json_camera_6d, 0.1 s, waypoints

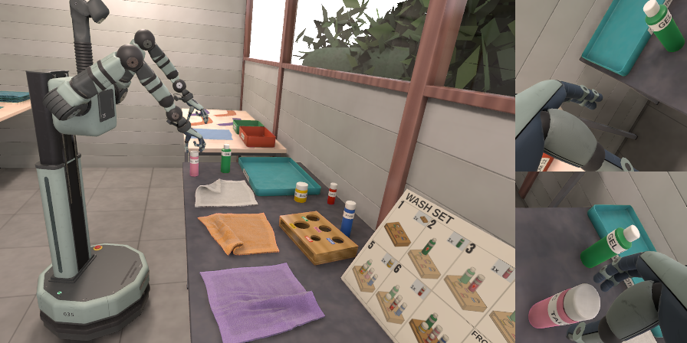R -299 -101 1509, -8 94 34, 86 -11 51, 52, tips 13 6 105, 20 71 106, 5 70 105, -8 34 56. L -329 -273 1733, -8 94 34, -100 -8 -1, 81, tips 13 11 103, 20 -89 104, 5 -89 105, -9 -34 56. Base. Camera 578, 8 -94 -34
{"right": {"position": [-0.299, -0.101, 1.509], "rotation": [-0.511, -0.335, 0.792, 0.856, -0.111, 0.505], "gripper": 0.052, "thumb": [0.013, 0.006, 0.105], "index": [0.020, 0.071, 0.106], "middle": [0.005, 0.070, 0.105], "ring": [-0.008, 0.034, 0.056]}, "left": {"position": [-0.329, -0.273, 1.733], "rotation": [-0.017, 0.343, -0.939, -0.996, -0.084, -0.012], "gripper": 0.081, "thumb": [0.013, 0.011, 0.103], "index": [0.020, -0.089, 0.104], "middle": [0.005, -0.089, 0.105], "ring": [-0.009, -0.034, 0.056]}, "base": [0.000, 0.000, 0.000]}

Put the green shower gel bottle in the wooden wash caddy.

{"right": {"position": [-0.300, -0.089, 1.514], "rotation": [-0.506, -0.338, 0.793, 0.859, -0.113, 0.500], "gripper": 0.040, "thumb": [0.013, 0.011, 0.105], "index": [0.020, 0.063, 0.106], "middle": [0.005, 0.062, 0.105], "ring": [-0.008, 0.034, 0.055]}, "left": {"position": [-0.329, -0.273, 1.733], "rotation": [-0.017, 0.344, -0.939, -0.996, -0.083, -0.012], "gripper": 0.081, "thumb": [0.013, 0.010, 0.103], "index": [0.020, -0.089, 0.104], "middle": [0.005, -0.089, 0.105], "ring": [-0.009, -0.033, 0.057]}, "base": [0.000, 0.000, 0.000]}
